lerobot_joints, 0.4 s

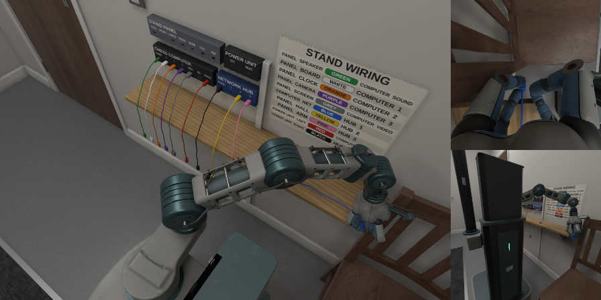R joints 85 50 58 57 17 53 171, -368 -519 778, -26 -1 -97, 74 64 -20, 21, tips 0 -14 158, 21 0 125, 0 26 158, -26 0 158. Torso joints 492. Base. Camera -220 66 1693, 35 -50 -80, -82 -58 0
{"j1.pos": 84.9, "j2.pos": 49.5, "j3.pos": 57.7, "j4.pos": 56.6, "j5.pos": 17.3, "j6.pos": 53.4, "j7.pos": 170.6, "grip.pos": 13, "thumb_x.pos": 0.0, "thumb_y.pos": -13.9, "thumb_z.pos": 158.0, "index_x.pos": 20.8, "index_y.pos": 0.0, "index_z.pos": 124.7, "middle_x.pos": 0.0, "middle_y.pos": 25.8, "middle_z.pos": 157.8, "ring_x.pos": -26.0, "ring_y.pos": 0.0, "ring_z.pos": 157.9, "t1.pos": 492.3, "forward.pos": 0.0, "left.pos": 0.0, "turn_left.pos": 0.0}

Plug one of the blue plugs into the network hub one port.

{"j1.pos": 87.1, "j2.pos": 51.6, "j3.pos": 65.8, "j4.pos": 41.2, "j5.pos": 8.0, "j6.pos": 68.5, "j7.pos": 172.3, "grip.pos": 13, "thumb_x.pos": 0.0, "thumb_y.pos": -13.9, "thumb_z.pos": 158.0, "index_x.pos": 20.8, "index_y.pos": 0.0, "index_z.pos": 124.6, "middle_x.pos": 0.0, "middle_y.pos": 26.1, "middle_z.pos": 157.7, "ring_x.pos": -25.7, "ring_y.pos": 0.0, "ring_z.pos": 158.1, "t1.pos": 492.1, "forward.pos": -0.2, "left.pos": 0.0, "turn_left.pos": 0.0}
